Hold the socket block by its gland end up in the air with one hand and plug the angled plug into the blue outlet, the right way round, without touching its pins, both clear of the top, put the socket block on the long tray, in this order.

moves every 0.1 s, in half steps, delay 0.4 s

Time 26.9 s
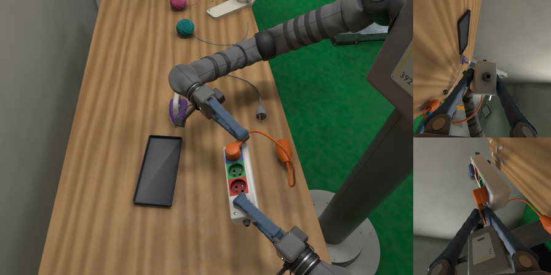C553 R521654362563505422519596522011e546659464 L517667325435506575478403489041e642672268

hold
hold
hold
R500500500500500500510
R500500500500500500508
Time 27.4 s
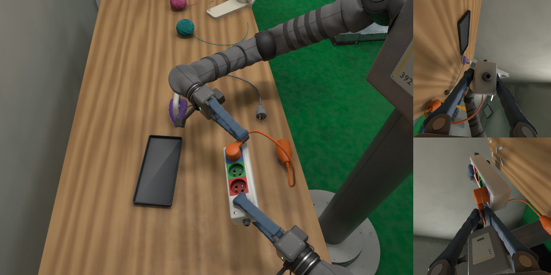C553 R521655362563505422519596522011e546660464 L517667325435507576478403490041e642672267

hold
hold
hold
hold
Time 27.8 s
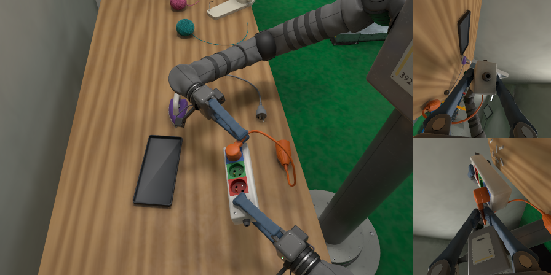C553 R521654362563505422519596521011e546660464 L517667325435507575478403490041e642672267

hold
hold
hold
hold
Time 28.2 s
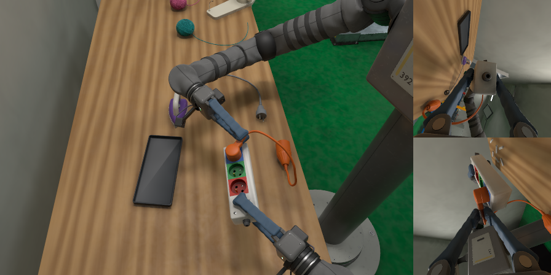C553 R521654362563505422519596521011e546660464 L517667325435507575478403490041e642672267

R499500502
R495500506
R491500511
R485502522
R478504531
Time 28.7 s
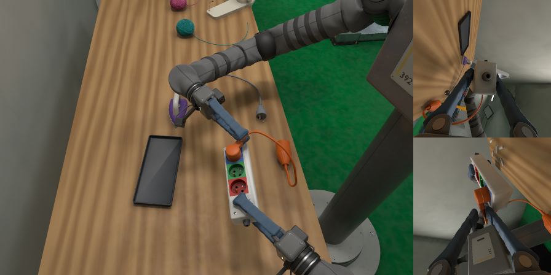C553 R521654362563505422519596522019e546660464 L517667325435508575478403491041e642672267

R473506537
R471508536498502499540
R476516524496512499540
R480524512493524499540
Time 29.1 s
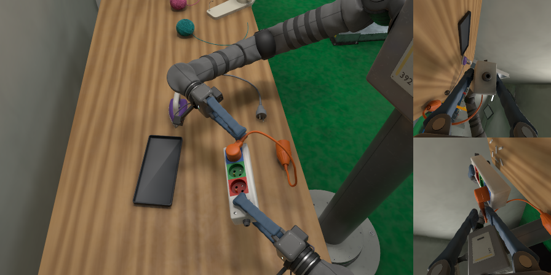C553 R519655365563505422519596522019e546658465 L517667325435508575478403491041e642672267

R484532500490534497540
R487534494488540496540
R488536493488542496540
R488532493488540496540e576560520
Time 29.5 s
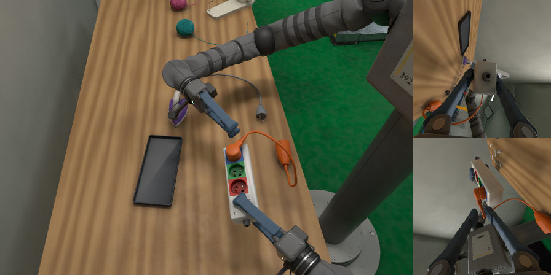C553 R515657370558503419520596518021e547658468 L517667325435508575478403491041e642672267

R492524484490532497540
R500516472494522498540
R507506462
R512500456
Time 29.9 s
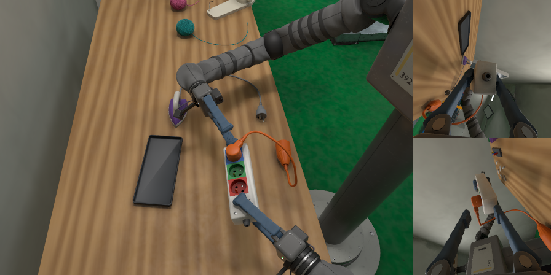C553 R513663369538497407525597507070e559668474 L517667325435508575478403491041e642672267

R513498454
R514498453
R513496454
R514496453
